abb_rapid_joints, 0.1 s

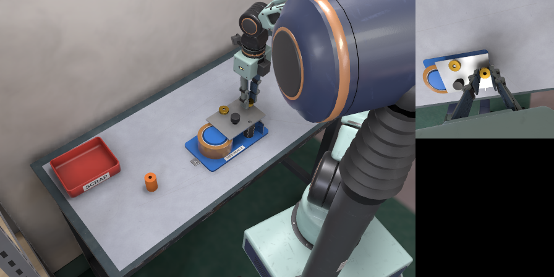R joints 55 49 60 106 -52 56 -171, 498 -103 97, 0 -1 -100, 31 -95 1, 27. Torso joints 354. Base. Camera -235 428 997, 56 -30 -77, -47 -88 0
MoveAbsJ [55.5,49.0,59.6,106.3,-51.7,56.5,-170.7], vmax, fine, tool0;
g_MoveTo 26.7;
Set_torso [354.2];
Set_base [0.0,0.0,0.0];

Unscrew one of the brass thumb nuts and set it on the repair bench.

MoveAbsJ [55.9,48.0,60.2,106.3,-50.8,57.4,-170.8], vmax, fine, tool0;
g_MoveTo 17.2;
Set_base [-0.1,-0.1,0.0];
